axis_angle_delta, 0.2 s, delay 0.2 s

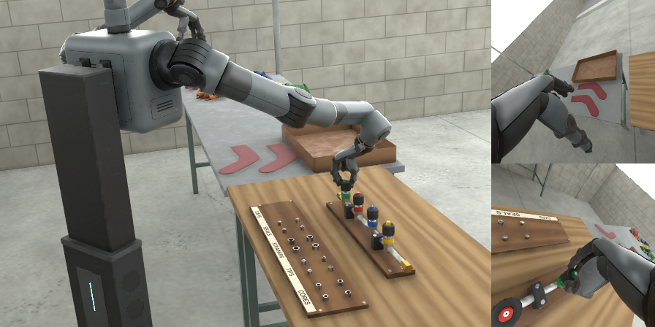R 572 -374 105, 0 0 -100, 9 100 0, 24, tips 16 26 123, 25 66 124, 6 67 124, -13 40 66. L 560 229 531, 0 0 -100, -100 0 0, 96, tips 17 13 122, 29 -106 123, 6 -107 125, -18 -107 121. Base. Camera -1036 -1279 841, 73 59 -34, 61 -79 -7

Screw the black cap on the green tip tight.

right position: 0.1 0.0 0.0; rotation: -0.02 0.00 -1.00 37.4; gripper: 0.7; thumb: 0.2 2.1 -0.6; index: -0.1 -1.1 -0.3; middle: 0.0 -1.1 -0.4; ring: 0.0 0.0 -0.5
left position: 0.0 0.0 0.0
base: 0.0 0.0 0.0
